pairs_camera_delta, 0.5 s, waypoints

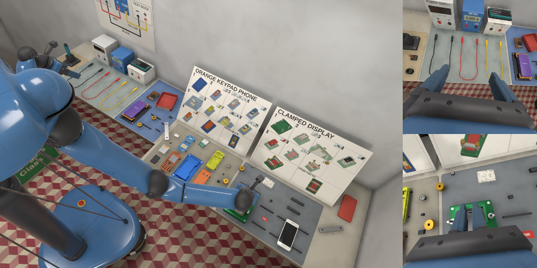R 214 245 1138, 30 2 96, 84 48 -27, 15. L -652 -316 1285, 35 7 94, 78 54 -33, 94. Base. Camera 1879, 8 -60 -80

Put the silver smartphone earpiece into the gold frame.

R: position x=-1 y=+1 z=+2 rotation rx=-0.3 ry=-0.1 rz=-0.3 grip=-3 | base forward=+0 left=+0 turn_left=+0.0
